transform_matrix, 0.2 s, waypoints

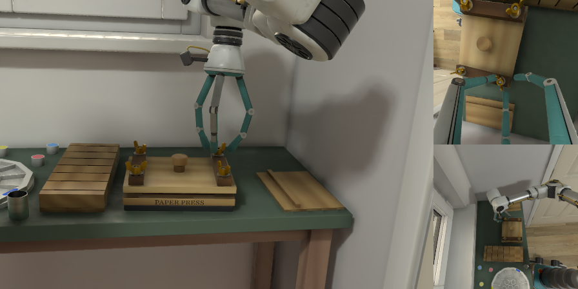R 496 -364 78, -17 3 -98, 97 -19 -17, 44, tips 0 -28 199, 25 14 199, -24 14 199. Base. Camera -451 -380 380, 95 2 -30, 4 -100 5
matrix: 0.192 0.967 -0.170 0.496 0.981 -0.189 0.035 -0.364 0.002 -0.173 -0.985 0.078; gripper: 0.044; thumb: 0.000 -0.028 0.199; index: 0.025 0.014 0.199; middle: -0.024 0.014 0.199
base: 0.000 0.000 0.000

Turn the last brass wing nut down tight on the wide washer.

matrix: 0.193 0.966 -0.170 0.523 0.981 -0.189 0.038 -0.356 0.004 -0.174 -0.985 0.079; gripper: 0.045; thumb: 0.000 -0.030 0.199; index: 0.026 0.014 0.199; middle: -0.024 0.015 0.199
